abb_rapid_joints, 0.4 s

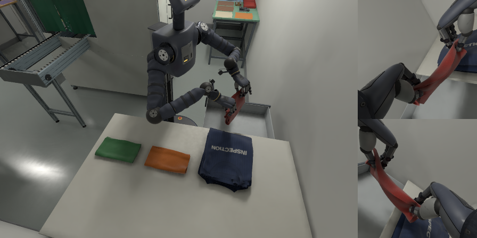R joints 40 49 -49 127 29 -65 43, 524 -132 1022, 28 11 -95, 88 36 30, 2, tips 21 32 126, 22 50 126, 6 49 125, -12 43 120, -28 48 110. L joints 52 35 -66 124 18 -76 58, 520 40 1023, 29 -11 -95, -89 33 -31, 4, tips 11 -29 125, 20 -49 125, 2 -49 126, -12 -45 120, -28 -89 109. Torso joints 761. Base. Camera 698 -884 1767, -39 53 -75, 81 59 -1
T_ROB_R: MoveAbsJ [40.3,48.8,-49.4,126.7,28.7,-64.7,43.5], vmax, fine, tool0;
T_ROB_R: g_MoveTo 2.4;
T_ROB_R: Set_thumb [21.3,32.4,125.7];
T_ROB_R: Set_index [21.9,50.3,125.7];
T_ROB_R: Set_middle [6.2,49.3,125.3];
T_ROB_R: Set_ring [-11.8,43.0,119.5];
T_ROB_R: Set_little [-27.7,48.4,109.5];
T_ROB_L: MoveAbsJ [52.2,34.9,-65.6,123.9,18.2,-75.8,57.5], vmax, fine, tool0;
T_ROB_L: g_MoveTo 4.5;
T_ROB_L: Set_thumb [11.4,-29.4,125.1];
T_ROB_L: Set_index [20.5,-48.9,125.1];
T_ROB_L: Set_middle [1.9,-48.9,126.1];
T_ROB_L: Set_ring [-12.4,-44.9,120.0];
T_ROB_L: Set_little [-27.8,-88.9,109.3];
Set_torso [761.0];
Set_base [0.0,0.0,0.0];

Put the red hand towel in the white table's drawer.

T_ROB_R: MoveAbsJ [40.1,49.2,-49.2,126.9,28.5,-64.4,43.5], vmax, fine, tool0;
T_ROB_R: g_MoveTo 0.0;
T_ROB_R: Set_thumb [19.3,71.9,107.3];
T_ROB_R: Set_index [18.2,28.4,115.7];
T_ROB_R: Set_middle [5.3,39.8,120.6];
T_ROB_R: Set_ring [-11.3,42.4,119.1];
T_ROB_L: MoveAbsJ [52.1,34.8,-65.7,124.0,17.8,-76.0,57.7], vmax, fine, tool0;
T_ROB_L: g_MoveTo 0.0;
T_ROB_L: Set_thumb [19.5,-69.3,107.3];
T_ROB_L: Set_index [19.0,-29.2,115.2];
T_ROB_L: Set_middle [5.3,-37.4,119.8];
T_ROB_L: Set_ring [-11.2,-43.7,119.4];
T_ROB_L: Set_little [-27.7,-88.3,109.8];
Set_base [26.6,2.0,9.1];
